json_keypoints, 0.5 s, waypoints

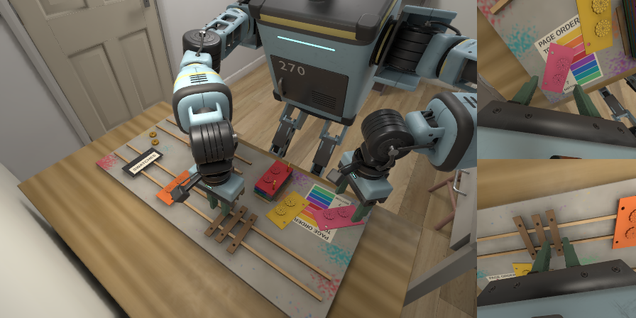R 607 41 66, -1 -1 -100, 5 -100 1, 25. L 420 282 70, 1 0 -100, -68 -73 -1, 69. Base. Camera 833 277 561, -55 -43 -72, -60 80 -2
{"right": {"points": [607.3, 41.9, 186.2, 605.4, 63.4, 66.1, 607.6, 18.9, 66.4]}, "left": {"points": [418.2, 282.4, 190.4, 389.5, 249.2, 70.1, 450.2, 314.6, 70.7]}, "base": [0.0, 0.0, 0.000]}

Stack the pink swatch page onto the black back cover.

{"right": {"points": [611.9, 42.6, 150.0, 611.1, 64.1, 29.9, 613.2, 19.6, 30.2]}, "left": {"points": [418.2, 282.3, 190.4, 389.5, 249.1, 70.1, 450.3, 314.5, 70.7]}, "base": [0.0, 0.1, 0.000]}
